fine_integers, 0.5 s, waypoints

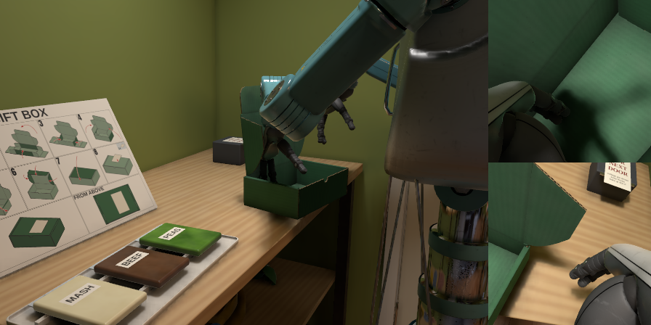R 403 -233 950, -39 28 -88, 87 -19 -45, 96, tips 15 -12 123, 21 106 124, 4 107 125. L 401 32 871, -59 10 -80, -79 14 59, 96, tips 16 12 123, 22 -106 124, 5 -106 125. Base. Camera -160 946 1181, 59 -77 -24, -80 -61 0
40312,-23311,95025,-21040,-16186,1963,9600,1517,-1188,12293,2109,10576,12419,385,10681,12540,40068,3200,87116,17089,-20244,-6636,9600,1557,1210,12308,2163,-10568,12395,462,-10645,12546,0,0,0

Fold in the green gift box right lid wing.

40272,-23261,95003,-21057,-16223,1984,9600,1478,-1139,12329,2160,10513,12406,380,10657,12544,40128,3251,84254,16833,-20122,-6884,9552,1553,1222,12329,2158,-10571,12393,462,-10643,12550,11,8,1
